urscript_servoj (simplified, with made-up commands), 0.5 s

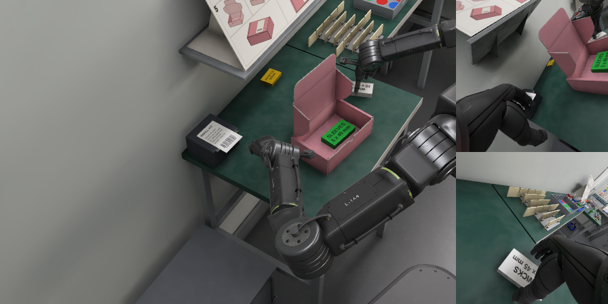R joints 62 29 -90 70 39 -71 112, 600 -203 837, 1 17 -98, 59 -80 -13, 67, tips 13 -1 105, 17 79 105, 3 79 105, -11 80 102, -23 80 90. L joints 15 76 -36 121 45 -37 32, 471 290 972, 16 -6 -98, -92 34 -18, 44, tips 13 -11 105, 17 -68 105, 4 -68 105, -11 -68 102, -23 -69 92. Torso joints 811. Base. Camera -331 964 2234, 54 -37 -76, -63 -77 -8
right: servoj([1.0781, 0.5078, -1.5752, 1.2279, 0.6734, -1.2362, 1.9623])
right: rq_move(43)
right: set_thumb([0.013, -0.001, 0.105])
right: set_index([0.017, 0.079, 0.105])
right: set_middle([0.003, 0.079, 0.105])
right: set_ring([-0.011, 0.080, 0.102])
right: set_little([-0.023, 0.080, 0.090])
left: servoj([0.2586, 1.3293, -0.6197, 2.1133, 0.7819, -0.6423, 0.5544])
left: rq_move(115)
left: set_thumb([0.013, -0.011, 0.105])
left: set_index([0.017, -0.068, 0.105])
left: set_middle([0.004, -0.068, 0.105])
left: set_ring([-0.011, -0.068, 0.102])
left: set_little([-0.023, -0.069, 0.092])
set_torso([0.811])
set_base([0.000, 0.000, 0.0000])

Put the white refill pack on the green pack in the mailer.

right: servoj([1.0619, 0.4567, -1.6071, 1.1475, 0.6482, -1.2207, 1.9666])
right: rq_move(41)
right: set_little([-0.023, 0.079, 0.090])
left: servoj([0.2592, 1.3308, -0.6193, 2.1139, 0.7840, -0.6420, 0.5539])
left: set_index([0.018, -0.067, 0.105])
left: set_ring([-0.011, -0.067, 0.102])
set_base([0.000, 0.000, 0.0002])
